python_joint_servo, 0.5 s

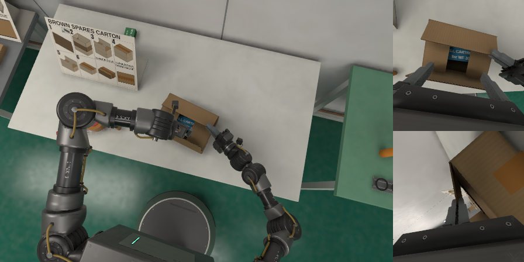R joints 37 28 -60 88 -13 1 -21, 609 -15 143, 51 84 -19, -44 7 -89, 3. L joints 102 17 -108 106 -70 -11 -11, 555 108 225, 31 -5 -95, -16 -99 0, 110. Torso joints 790. Base. Camera 337 -47 1271, 20 7 -98, 31 -95 0
right.servo_j([0.654, 0.483, -1.048, 1.535, -0.228, 0.016, -0.373])
right.gripper.move(0.003)
left.servo_j([1.774, 0.297, -1.877, 1.842, -1.224, -0.186, -0.199])
left.gripper.move(0.110)
torso.move(0.790)
base.move(0.000, 0.000, 0.000)

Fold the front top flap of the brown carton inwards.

right.servo_j([0.572, 0.438, -1.122, 1.403, 0.015, 0.224, -0.803])
right.gripper.move(0.000)
left.servo_j([1.744, 0.283, -2.010, 2.173, -1.212, -0.502, 0.130])
base.move(0.000, 0.000, -0.001)
